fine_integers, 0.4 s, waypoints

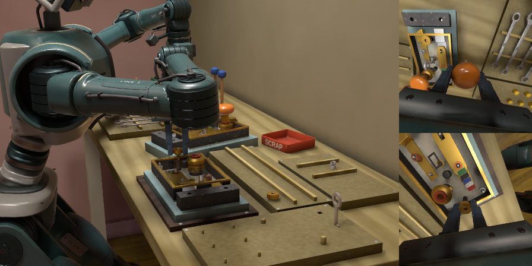R 298 -107 61, 0 -1 -100, -99 11 0, 23. L 340 232 148, 0 0 -100, -20 98 0, 51. Base. Camera 201 -1373 460, 11 96 -27, 99 -13 -3
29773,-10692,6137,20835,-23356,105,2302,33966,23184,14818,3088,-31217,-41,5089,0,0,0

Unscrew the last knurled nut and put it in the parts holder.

30293,-10436,7946,19907,-24167,107,1194,33968,23084,14940,2838,-31238,-8,4090,-30,-17,1
